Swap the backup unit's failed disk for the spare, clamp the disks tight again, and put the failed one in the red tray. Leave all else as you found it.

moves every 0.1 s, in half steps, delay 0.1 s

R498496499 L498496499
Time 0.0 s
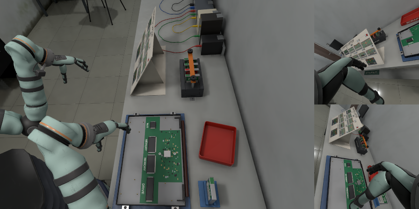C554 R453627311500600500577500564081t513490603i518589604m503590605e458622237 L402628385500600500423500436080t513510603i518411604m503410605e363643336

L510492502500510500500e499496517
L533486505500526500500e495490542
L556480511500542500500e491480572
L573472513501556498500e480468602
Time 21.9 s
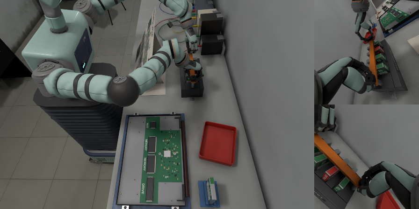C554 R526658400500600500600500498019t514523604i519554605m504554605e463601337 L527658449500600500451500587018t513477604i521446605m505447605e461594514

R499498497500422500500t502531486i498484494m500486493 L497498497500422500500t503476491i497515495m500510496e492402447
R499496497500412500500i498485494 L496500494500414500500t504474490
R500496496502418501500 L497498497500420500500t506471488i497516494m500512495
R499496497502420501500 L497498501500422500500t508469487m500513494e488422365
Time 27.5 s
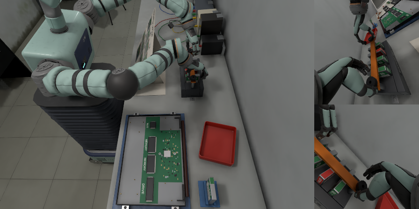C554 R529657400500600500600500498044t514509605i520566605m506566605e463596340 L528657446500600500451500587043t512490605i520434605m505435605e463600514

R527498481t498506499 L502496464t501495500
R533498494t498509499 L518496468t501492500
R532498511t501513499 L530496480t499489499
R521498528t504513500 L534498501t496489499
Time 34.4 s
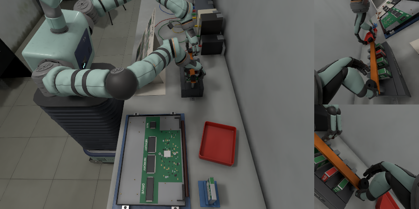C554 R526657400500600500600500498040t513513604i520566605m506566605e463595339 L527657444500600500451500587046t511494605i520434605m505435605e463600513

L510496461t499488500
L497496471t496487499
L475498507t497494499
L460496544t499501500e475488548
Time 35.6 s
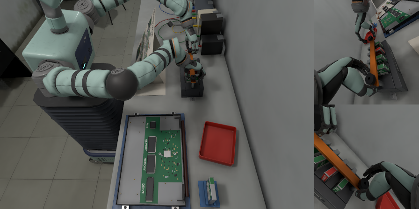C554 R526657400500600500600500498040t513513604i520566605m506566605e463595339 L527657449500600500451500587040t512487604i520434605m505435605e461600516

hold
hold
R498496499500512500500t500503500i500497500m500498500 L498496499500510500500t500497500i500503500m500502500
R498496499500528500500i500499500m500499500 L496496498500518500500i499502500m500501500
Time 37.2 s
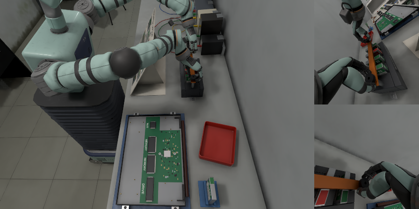C554 R526657400500600500581500441024t513519604i520555606m505557605e465590355 L527657449500600500459500591024t513480605i520444606m505444605e462602515

Rt500506499i499498499m500499499 Lt500499500i500502500m501500500
Rt501510498i499496498m500497498 Lt500494499i500504499m500501499
Rt501511498i499494499m500496499 Lt500490498i499506498m500503498
R498496499500494500500i499494498 L497496501500492500500t501488497i499507498m500505498
R498496499500460500500m500496499 L498496499501460498500m500505498
R498498499500424500500i499494498 L498498499501428498500i499507498
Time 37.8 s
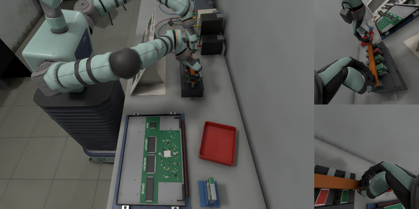C554 R526657400500600500582500443022t513521604i520555605m506556605e465590355 L527657449500600500457500590021t513479604i520445605m505445605e462601515

R497498497500408500500 L496496498500412500500
R497498497500406500500 L496496498500410500500e500422454
R498498499502406501500 L496498498500410500500
R498498499502406501500 L498496499500408500500
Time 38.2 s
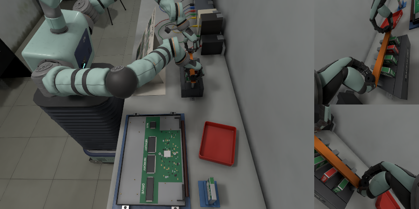C554 R526657400500600499600500503021t514521604i520555605m506556605e463595338 L527657449500600500413500549020t512478604i521445605m506445605e460586512

R498496499502406501500 L498496499500408500500e515466424
R498498499502406501500t499510498 L498496499501408498500
R499498497503406499500 L498496499501408498500
R498496499503406499500 L498496499502414501500
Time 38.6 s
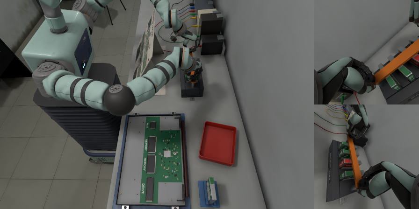C554 R526657400499600499573501569021t514521604i520554605m506555604e461604330 L527657449500600499402500482021t512479604i521446605m506445605e462577497

R500498500502406501500 L496494498502446501500
R499498502502406501500 L496492498
R499496502500408500500 L498490499
R499496502500414500500e527512631 L498490499
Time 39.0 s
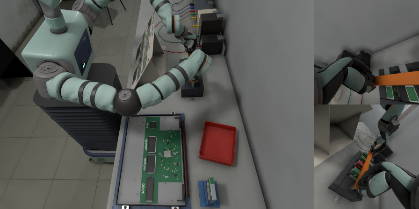C554 R526657400500600500510500600021t513522604i520555605m506555604e464615339 L527656449501600500417500444020t513479604i520446605m505445605e463575485

R497496503500442500500
R491498501i499491498
R492490499e503500523 L496496498
R494488500t500506498i499492498m500499500e504502521
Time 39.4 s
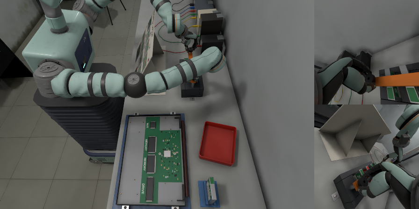C554 R527657400500600501468500595020t512523604i520556605m506554604e468616356 L527655449500600500417500444020t513479604i520446605m505445605e463575485

Rt500504499i499493498
R493496501
Rt502506499i499495499
R494496500
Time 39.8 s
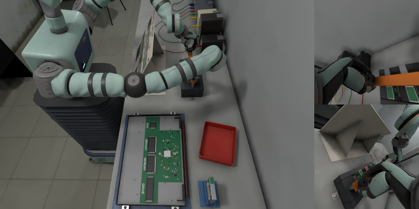C554 R527656400500600500468500595020t511522604i521555605m506554604e468616357 L527655449500600500417500444020t513479604i520446605m505445605e463575485

hold
hold
hold
Lt502489498
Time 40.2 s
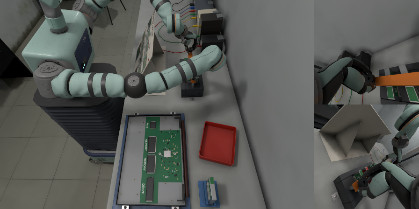C554 R527655400500600500468500595020t512522604i520555606m506554604e468616357 L527655449500600500417500444020t513479604i520446605m505445605e463575485

R493496501
R491494501
hold
hold
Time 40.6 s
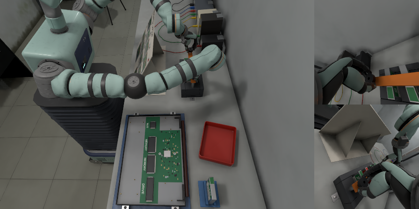C554 R526655400500600500468500595020t512522604i520555606m506554604e468617356 L527655449500600500417500444020t513479605i520446605m505445605e463575485

R495486496500508500500 L497474507500504500500
R494478493500522500500 L496450516500514500500
R492482488500540500500t503506498i499494498m499500500 L494432530500528500500
R493490482500554500500 L492426544500542500500
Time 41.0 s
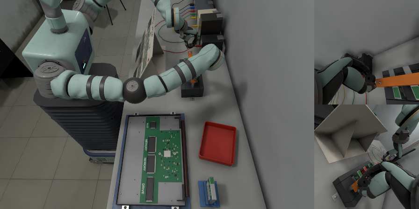C554 R526653399500600500479500598020t512522604i520555606m506554604e467617351 L527648451500600500413500451020t513479605i520446605m505445605e461572489

R495494481500560500500t503507498i499493498 L492454555500552500500e467498594
R495496481502560501500t502508498m500498499 L494488565500558500500
R497498481502560501500t502509498 L495516568500562500500
R497496481500560500500 L495534568500564500500
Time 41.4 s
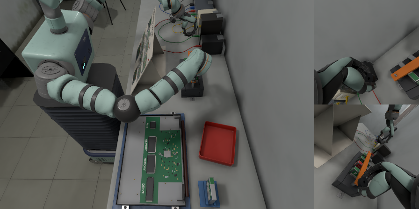C554 R525652395500600500525500597020t513522604i521555605m505554604e462619334 L526641464500600500401500490020t513479605i520446605m505445605e453571510

R495498481500562500500t502510498i498492498m500498500 L493540569500564500500
R495502481502562501500 L491540568500562500500
R495516481502560501500 L492540566502562501500
R495536481500560500500 L494544565502564501500
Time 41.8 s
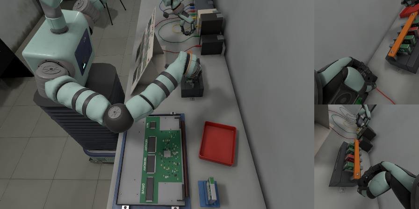C554 R525653391500600500566500575020t513522604i520555606m505553604e458616323 L525650479500600500407500537020t513479605i520446605m505445605e446583528

R496560479500562500500 L496560561501562498500
R498576480500562500500 L495578559501556498500
R497584481500562500500 L493592551500550500500
R497584481500560500500 L494598541500542500500
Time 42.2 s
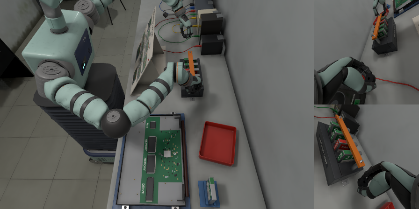C554 R525668386499600500593500536020t513522604i520555606m505553604e455619320 L524666493500600500432500573020t513479605i520446605m505445605e444598536

R496574483500552500500 L496586531501532498500
R495560487501542498500 L495566522501524498500
R496540490499526497500t501508498i499493498 L495542511501514498500
R496526494498510499500t501506499m500500499 L497526503e508536492
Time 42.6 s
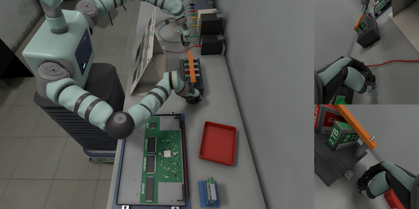C554 R524684383500600500600500501020t513522604i520555606m505553604e456627323 L524684499500600499450501586020t513479605i520446605m505445605e447614536

R496516498 L496516500502502501500
R498512499 L496510498
Ri499494499 L499504497
hold
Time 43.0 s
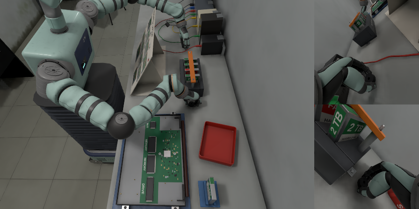C554 R524688383500600500600500499020t513521604i520555605m505554604e456630324 L524688500500600500451500587020t513479605i520446605m505445605e447619535

R498496499500502500500
hold
hold
hold
hold
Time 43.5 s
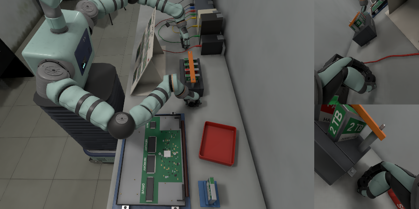C554 R524688383500600500600500498020t513522604i520555606m505554604e456630324 L524688500500600500451500587020t514479605i520446605m505445605e447619535

R499498497
R501498498 Lt500488497m500504500
hold
hold
hold
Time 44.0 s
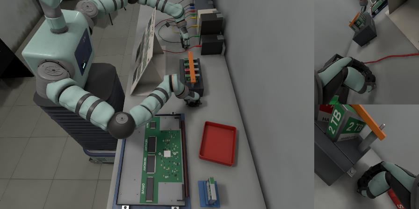C554 R525688383500600500600500498020t513522604i520555606m505554604e456630325 L524688500500600500451500587020t513479605i520446605m506445606e447619535

Rt500503499i500497499 Lt501494499i499503500m500502499
Rt500501500i500499500 Lt501500500i500501500m500500499
Rt500499500i500501500m500501500 Lt500501500i500499500m500499500
Rt500498500i500502500m500502500 Lt500502500i500499499m500498500
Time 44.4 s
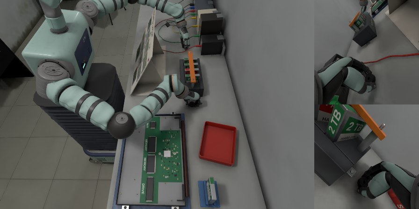C554 R525688383500600500600500498021t513521604i520555606m505554604e456630325 L524688500500600500451500587022t513479605i520445606m506445606e447619535

Rt500498500i500503500m500503500 Lt500502499i500498499m500497500
Rt500497500i500503500m500504500 Lt500503500i500497500m500497500
Rt500498500i500505500 Lt500503500i500497500m500497500
Rt500499500i500503499m500503501 Lt500501500i500497500m500497500
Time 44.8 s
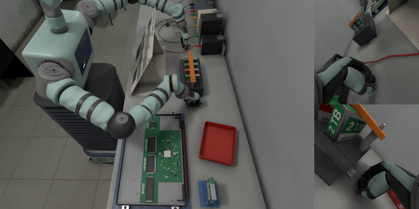C554 R525688383500600500600500498026t512519604i520558606m505557604e456630325 L524688500500600500451500587027t513482604i521443605m506442606e447619535

R496484498t500496500i500505499m500506501 L496486498t500503500i500494500m500494500
R497466497t500491500i500509499m500511501 L497464497t500503500
R492444494t500486500i500514500m501515501 L498440484500494500500
R481424488t500483500i500517500m501518500e496454479 L499422462500486500500
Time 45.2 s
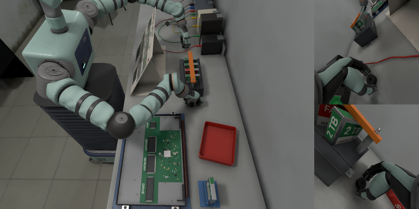C554 R525685383500600500600500498037t512515604i520565605m505563605e456628324 L524684500500600500451500587035t513485604i521437605m506436606e447617535

R476408481t500482500i500517500m500518500 L498408447500480500500
R474396478t500484499i499511500m500516500 L499398441500476500500
R474396480i500508499 L501394437500476500500
R475406483 L499392435500476500500
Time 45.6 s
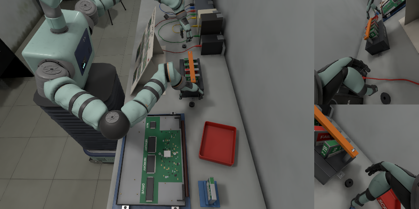C554 R520666379500600500600500498079t512494604i520585605m505585605e454617318 L524665490500600500439500579038t513486604i521436605m506435606e445605536

R480424485i500502499 L500398433500474500500
R485442489 L502404425498470499500
R490462493 L501420409498464499500e525440452
R493476495 L501440396499458502500e535438432
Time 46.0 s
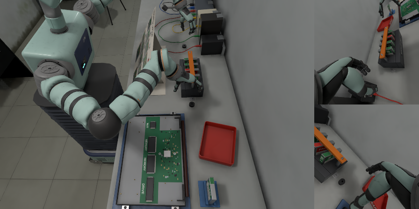C554 R516649376500600500600500498081t512489603i520587605m505590605e451607314 L525643474501600500424500565038t513486604i521436605m506435606e447592531

R495486496 L502458388500454500500
L504472382498452499500
L503502390498456499500
L501548405498462499500
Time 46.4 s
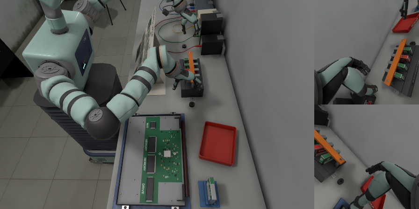C554 R515646376500600500600500498081t512489603i520586605m505590605e450606313 L526634450500600500407500536038t513486604i521436605m506435606e455579514

L499574419498468499500
R499496502 L500578433498472499500
L500566448498476499500
L498548464498484499500
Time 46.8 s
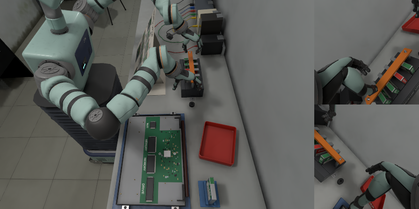C554 R516646375500600500600500498081t512489603i520586605m505590605e450606313 L527648431500600500401500511038t513486604i521436605m506435606e464580494

L497530477500490500500
L497518486500494500500
L499508493498496499500
L498502499
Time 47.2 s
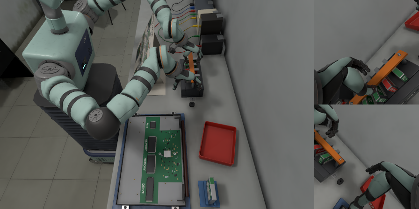C554 R516646375500600500600500498081t512489603i520586605m505590605e450606313 L527656425500600500400500502038t513486604i521436605m506435606e467584486

hold
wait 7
R497496503 L497498503
hold
R498498504
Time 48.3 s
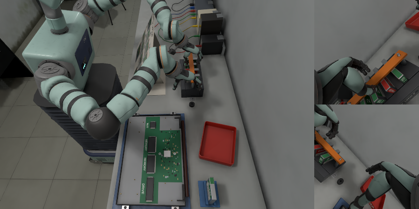C554 R515646375500600500600500498081t512489603i520586605m505590605e450606313 L527657424500600500400500501038t513486604i521436605m506435606e467585485

hold
hold
R497496501
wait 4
Ri499503499m500494500
Ri497503499m499475496
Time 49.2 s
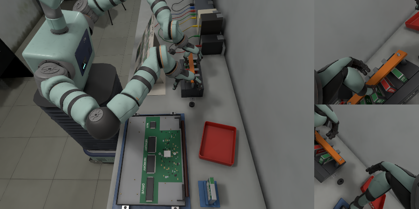C554 R516646376500600500600500498081t512489603i520587605m505590605e450606314 L527657425500600500400500501038t513486604i521436605m506435606e467585485

Ri495502499m499455479
Ri494501499m500456465
Rm500473463
Ri498500500m500491480
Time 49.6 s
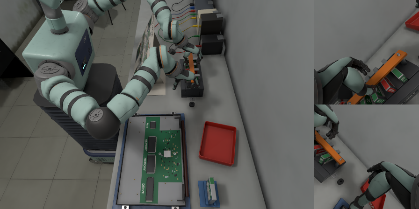C554 R516646376500600500600500498063t512489603i514589604m504541579e450606314 L527657425500600500400500501038t513486604i521436605m506435606e467585485

Rm501498490
Rm500499496
Lt500497500i499502500m500503500
L498504504t500495499m500503499
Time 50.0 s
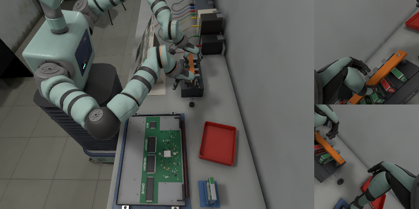C554 R516646376500600500600500498061t512489603i513589604m505537564e450606314 L527657425500600500400500501038t513486604i521436605m506435606e467585485

L497514503t500498500m500502500
L497516503t500496500i500501500m500502499
L497512501t500499500i500502500m500503500
L497506501t500496500i500504500m500505500
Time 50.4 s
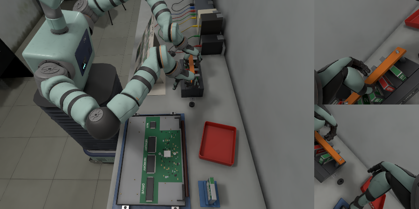C554 R516646376500600500600500498061t512489603i513589604m505536563e450606314 L527660425500600500400500501031t513482604i520438605m506438605e468586485

Lt500496500i500504500
Li500504500m500505500
Lt500497500i500504500m500505500
Lt500497500i500504500m500505500
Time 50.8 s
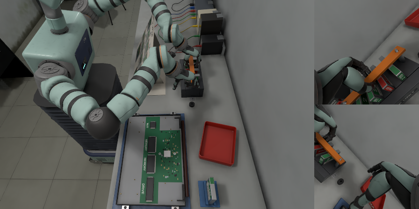C554 R516646376500600500600500498061t512489603i513589604m505536563e450606314 L527661425500600500400500501022t513478604i520443605m506444605e468587485

Lt500496500i500504500m500503500
Lt500501500i500504500m500499500
Lt500498500i500501500m500502500
Lt500493498i500502499m500504498
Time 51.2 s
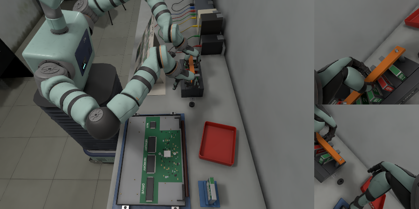C554 R516646376500600500600500498061t512489603i513589604m505536563e450606314 L527661425500600500400500501020t513479605i520446606m506445606e468587485

Lt501488497i499503499m499506498
Lt501487496i499505498m499506497
Lm499507498
L497492501t501488497
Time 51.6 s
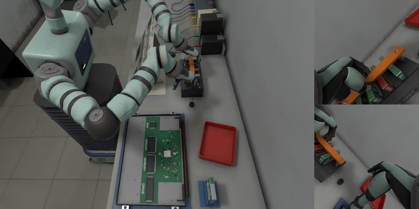C554 R516646376500600500600500498061t512489603i513589604m505536563e450606314 L527661425500600500400500501017t513476604i519446605m505446605e468587485

L497488501
L497484501
L497482501e498492495
L497478501
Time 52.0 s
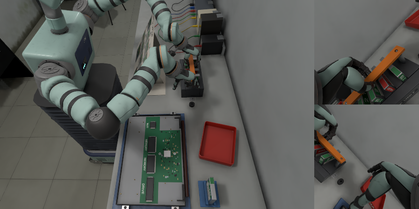C554 R516646376500600500600500498061t512489603i513589604m505536563e450606314 L527659425500600500400500502017t513477604i519446605m505447606e468586485

L497476501
L497476503
L498472504
L498466510
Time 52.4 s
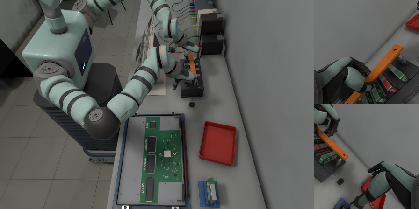C554 R516646376500600500600500498061t512489603i513589604m505536563e450606314 L527654425500600500400500501017t513477604i519446605m505447606e467583486

R498496506 L497464523
R501502522 L497474553
R509510545 L500486582
R516518574501500503500 L500492598
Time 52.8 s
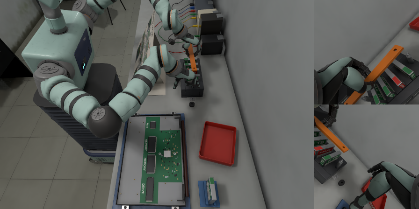C554 R516647379500600500600500498061t512489603i513589604m505536563e452606315 L527648433501600500400501501017t513477604i519446605m505447606e464580492

R521524594 L500494602e476500572
R524528603499500502500 L498492601e471498568
R522530607499500502500 L497490599
R520526602501500503500 L497492594
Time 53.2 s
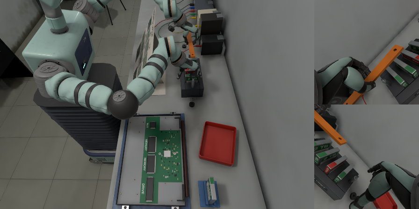C554 R522654400497600500600503498061t512489603i513589604m505536563e462609331 L527647455501600499400501502017t513477604i519446605m505447606e458579509

R519522588 L496492585
R515518567 L498492566t500488497
R509510545 L498494545
R504506526 L498494525
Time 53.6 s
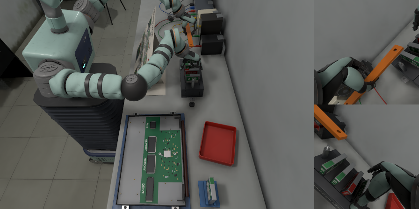C554 R526659418495600500600505498061t512489603i513589604m505536563e467613350 L527647473500600499400500502017t513477604i519446605m505447606e451581522

R501502513500500500500 L499494513
R500500504 L498496506
R497498501
hold
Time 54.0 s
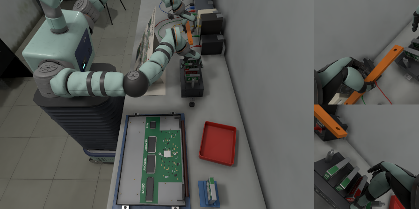C554 R527660421495600500600505498061t512489603i513589604m505536563e468614355 L527646476500600499400500501017t513477604i519446605m505447606e449581524

hold
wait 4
L497496497
R498496495 L498496495
L498496495
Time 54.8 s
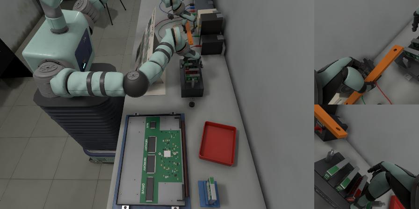C554 R527660421495600500600505498061t512489603i513589604m505536563e468614355 L527646476500600499400500501017t513477604i519446605m505447606e449581524

hold
hold
hold
R496508498t501502501i500498501 Lt499488497m500507497
R496520498
